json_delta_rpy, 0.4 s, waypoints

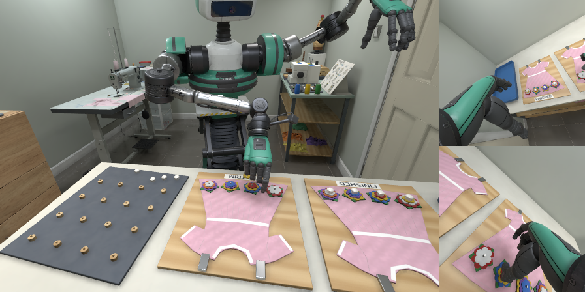R 570 31 867, 4 0 -100, 97 -24 4, 40, tips 15 9 117, 15 85 120, 6 43 75, -10 41 66, -22 39 60. L 446 396 1220, 0 0 -100, -100 0 0, 96, tips 15 12 123, 21 -106 124, 4 -106 125, -13 -107 122, -28 -104 102. Base. Camera 1083 -152 1264, -89 10 -45, 13 99 -3

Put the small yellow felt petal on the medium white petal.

{"right": {"position": {"x": -27.3, "y": -5.2, "z": -0.2}, "rotation": {"roll": 0.2, "pitch": 0.5, "yaw": 17.5}, "grip": 0.28, "thumb": {"thumb_x": 0.7, "thumb_y": 8.5, "thumb_z": -10.2}, "index": {"index_x": 1.1, "index_y": -7.2, "index_z": -10.6}, "middle": {"middle_x": 0.0, "middle_y": 0.0, "middle_z": -0.5}, "ring": {"ring_x": 0.2, "ring_y": 0.1, "ring_z": 0.1}, "little": {"little_x": 0.3, "little_y": 0.1, "little_z": -0.8}}, "left": {"position": {"x": -0.1, "y": -0.2, "z": 0.1}}}
